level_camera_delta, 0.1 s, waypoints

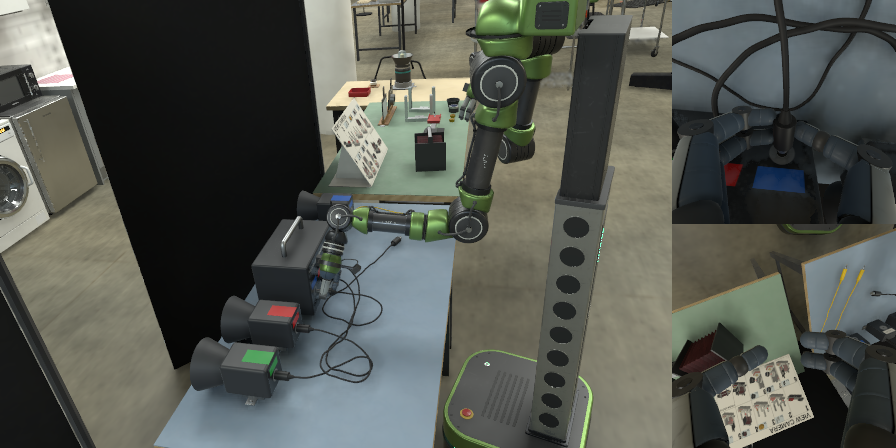R 427 694 1946, -34 93 -11, -39 -25 -89, 32, tips 0 -25 129, 12 24 130, -12 24 130. L -117 928 1234, -17 98 10, -28 5 -96, 15, tips 0 17 128, 12 -16 130, -12 -16 130. Base. Camera 983, -5 49 87, 99 10 0

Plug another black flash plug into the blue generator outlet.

R500500500501500499501t500500500i500500500m500500499 L489500503500500500485t500486493i500514493m500514493 B500500500
